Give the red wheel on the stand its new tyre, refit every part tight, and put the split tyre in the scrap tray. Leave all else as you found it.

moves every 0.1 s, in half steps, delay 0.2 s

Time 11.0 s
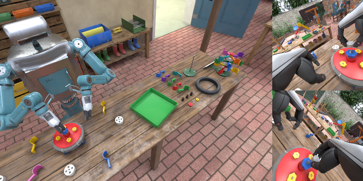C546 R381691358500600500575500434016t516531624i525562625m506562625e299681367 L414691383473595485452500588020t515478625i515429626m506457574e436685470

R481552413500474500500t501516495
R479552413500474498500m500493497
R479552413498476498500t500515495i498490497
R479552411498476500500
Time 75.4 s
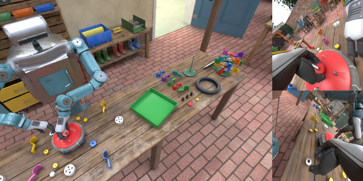C546 R342716371500600500599500512039t515520624i524574625m507574625e248671375 L382708363500600500515500599030t515477624i524431626m506431625e428671445

R500464438500538500500t500484500i500516500m500515500
R500470436500538500500m500510500
R500470436500538500500
R498470438500536500500
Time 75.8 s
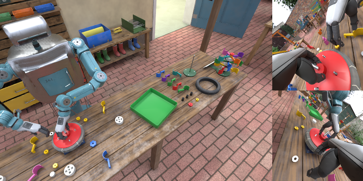C546 R342707358500600500599500485074t515502625i524592626m506591626e248669373 L382708363500600500515500599030t515477624i524432626m506431625e428671445

R498470438500536500500
R500472442500536500500
R499474446498534500500
R501480456498526500500
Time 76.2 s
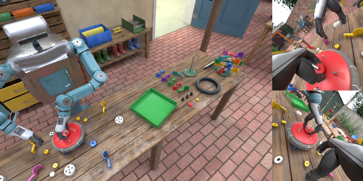C546 R342700345500600501591500459080t515499625i524595626m507594625e252668371 L382708363500600500515500599030t515477624i524432626m506431625e428671445

R500486470500518500500
R499494484500510500500
hold
R500500500
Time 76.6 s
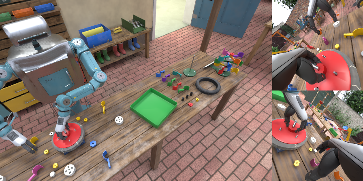C546 R342696337501600501583500444080t515499625i524595626m507594625e254669369 L382708363500600500515500599030t515477624i524432626m506431625e428671445

hold
L500498500
L500484500e506486496
L500468500
L500456500
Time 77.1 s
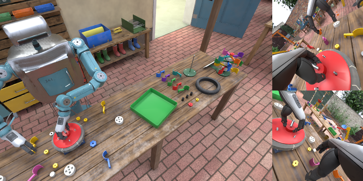C546 R342696337501600500583500444080t515499625i524595626m507594625e254669369 L382708363500600500515500599030t515477624i524432626m506431625e428670445

L500452500
L500452500
L500452500
L500452500
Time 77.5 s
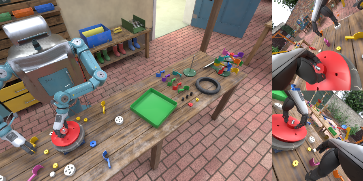C546 R342696337501600500583500444080t515499625i524595626m507594625e254669369 L382699363500600500515500599030t515477624i524432626m506431625e429665443

L504454502
L515460509
L531468518
L556484531
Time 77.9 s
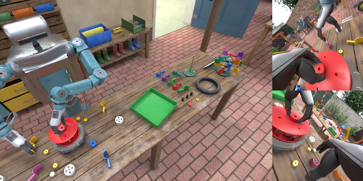C546 R342696337501600500583500444080t515499625i524595626m507594625e254669369 L382689363500600500515500599030t515477624i524432626m506431625e431661442

L577498545
L591504554e564504570
L593504556t504467488i497518494m500515494e562500576
L593504556e555500577
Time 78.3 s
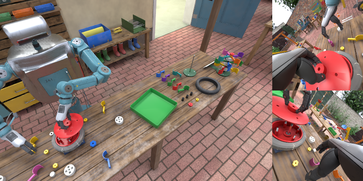C546 R342696337501600500583500444080t515499625i524595626m507594625e254669369 L395687370500600500515500599030t515477624i524432626m506431625e441661453

L593506554
L587518549
L576532543
L552548531
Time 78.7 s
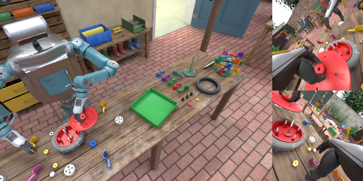C546 R342696337501600500583500444080t515499625i524595626m507594625e254669369 L415688382500600499515501599030t515477624i524432626m506431625e452662470

R500500500 L531560518
L514570507
L504572502
L500572500
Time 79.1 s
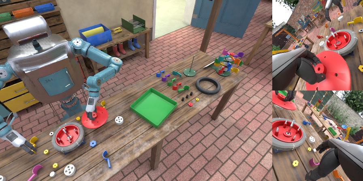C546 R342696337501600500583500444080t515499625i524595626m507594625e254669369 L425699388500600500515500599030t515477624i524432626m506431625e453667479

L500572500
L500572500
L500570500
L500560500
